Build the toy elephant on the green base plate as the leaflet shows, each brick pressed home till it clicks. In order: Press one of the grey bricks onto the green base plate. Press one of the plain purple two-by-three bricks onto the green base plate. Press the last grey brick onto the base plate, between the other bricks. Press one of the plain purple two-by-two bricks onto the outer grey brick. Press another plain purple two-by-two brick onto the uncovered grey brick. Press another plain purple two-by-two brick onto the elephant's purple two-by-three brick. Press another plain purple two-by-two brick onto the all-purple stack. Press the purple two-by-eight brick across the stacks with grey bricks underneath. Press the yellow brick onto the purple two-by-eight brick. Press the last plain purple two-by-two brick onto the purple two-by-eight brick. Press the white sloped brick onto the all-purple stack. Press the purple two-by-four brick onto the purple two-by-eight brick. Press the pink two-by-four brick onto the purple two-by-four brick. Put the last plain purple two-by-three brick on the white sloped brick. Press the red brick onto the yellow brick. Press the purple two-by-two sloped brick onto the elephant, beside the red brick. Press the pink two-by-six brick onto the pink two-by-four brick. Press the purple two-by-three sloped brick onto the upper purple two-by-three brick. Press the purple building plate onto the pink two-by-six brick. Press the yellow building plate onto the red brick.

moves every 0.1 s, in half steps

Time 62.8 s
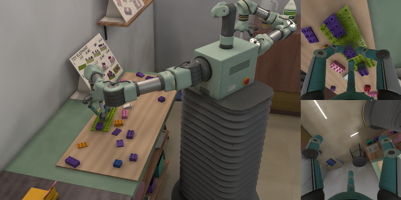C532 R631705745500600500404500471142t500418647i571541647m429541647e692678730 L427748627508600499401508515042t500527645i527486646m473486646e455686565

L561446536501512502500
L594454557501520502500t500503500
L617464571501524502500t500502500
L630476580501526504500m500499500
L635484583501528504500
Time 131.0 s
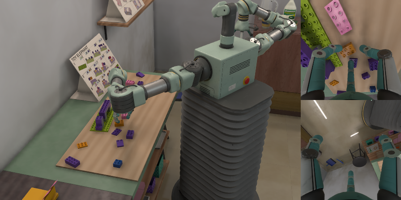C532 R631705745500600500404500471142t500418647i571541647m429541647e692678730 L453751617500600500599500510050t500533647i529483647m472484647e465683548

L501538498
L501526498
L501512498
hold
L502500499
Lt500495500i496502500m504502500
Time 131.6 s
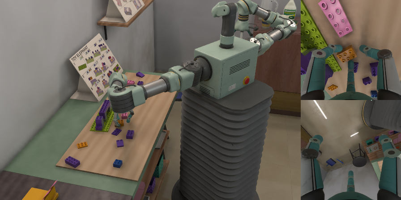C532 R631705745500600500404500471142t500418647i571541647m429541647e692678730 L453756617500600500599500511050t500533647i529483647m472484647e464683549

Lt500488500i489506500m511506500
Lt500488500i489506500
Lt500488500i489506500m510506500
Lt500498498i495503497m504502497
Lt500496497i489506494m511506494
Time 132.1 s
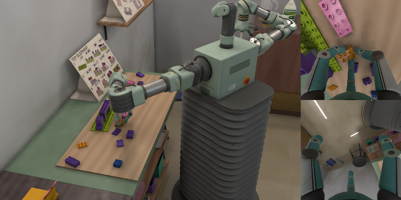C532 R631705745500600500404500471142t500418647i571541647m429541647e692678730 L453756618500600500599500511030t500519647i522488648m478489648e464683549

Lt500492494i482509489m518509489
Lt500490495
hold
hold
L499484498t500484492i474511485m526511485
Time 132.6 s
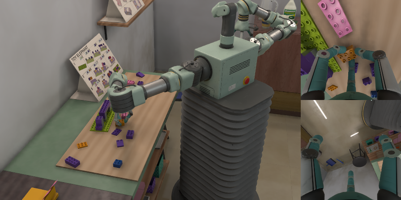C532 R631705745500600500404500471142t500418647i571541647m429541647e692678730 L453757617500600500599500511027t500519644i521490646m479491646e464683549

L500466500500498500500t500480489i469514481m531514481
L495442506501490502500i469514480m531514480
L488426516499476502500
L476420530499456502500m531515480
L465424542499438502500
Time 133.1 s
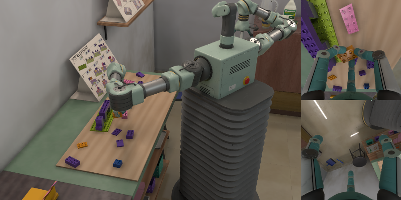C532 R631705745500600500404500471142t500418647i571541647m429541647e692678730 L450743621499600500596501528026t500517644i520490646m479491645e463682551

L459438550499428502500
L455450553499422502500e467466564
L456462555497422505500e466466569
L453468554497420505500e469464572
L455478553497420503500e471474576
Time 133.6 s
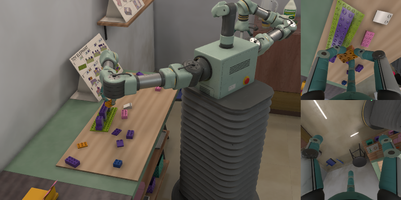C532 R631705745500600500404500471142t500418647i571541647m429541647e692678730 L440734633497600496563504578026t500517644i520490646m479491645e456675565

L455484553497420503500
L458496548497428503500m532514480
L465506542497438503500
L473516529499456502500
L483520520498470501500
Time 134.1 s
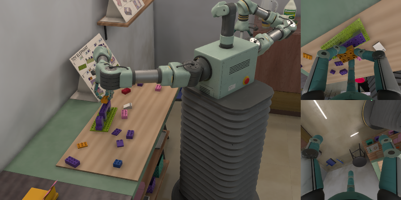C532 R631705745500600500404500471142t500418647i571541647m429541647e692678730 L431735643499600493519508598026t500517644i521490646m479490645e451673578

L492520509500484500500
L499516502
Lt500482490i468514479
L501502498
hold
hold
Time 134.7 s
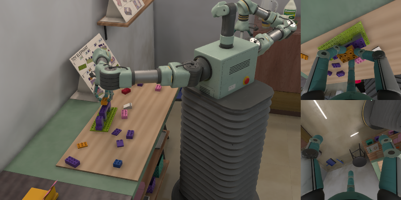C532 R631705745500600500404500471142t500418647i571541647m429541647e692678730 L431737644499600493515508599026t500517644i520490646m479490645e450674580

L501506498502502501500
L501512496506502500500
L501516496506502500500
L501512496
L501508498
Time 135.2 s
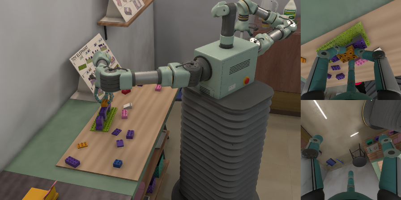C532 R631705745500600500404500471142t500418647i571541647m429541647e692678730 L431740643499600496516505599026t500517644i520490646m479490645e451675578

L499502498
L500500500i468513479m532513479
L501502502
L501504502
L502508499
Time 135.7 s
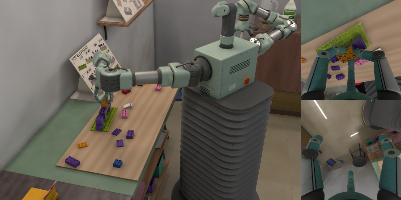C532 R631705745500600500404500471142t500418647i571541647m429541647e692678730 L431741644499600495515505599026t500517643i520490645m480490645e451676579

L501516498
L501526498
L499526498
L499524498i469517480m531517480
hold
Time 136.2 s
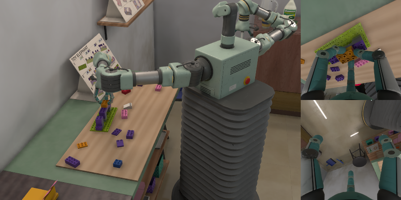C532 R632705745500600500404500471142t500418647i571541647m429541647e692678730 L431742644498600496515504599025t500516642i521489645m480489644e450676579

hold
L499510496t500488494i476513487m524513487
L499498496t500496498i491505497m509505497
L499498496t500501500i500499500m500499500
Lt500502500i501499500m499499500
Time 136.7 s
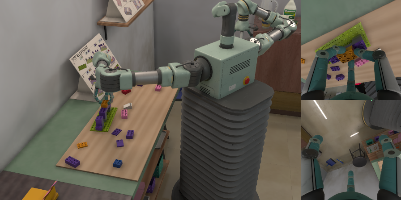C532 R631705745500600500404500471142t500418647i571541647m429541647e692678730 L431742644499600495516505599029t500517643i521488645m477488645e450676579

L501500498t500502500i502499500m499499500
Lt500502500i502499500m499499500
Lt500502500i502499500
L501496498t500502500i502499500m499499500
L502482499
L504464505
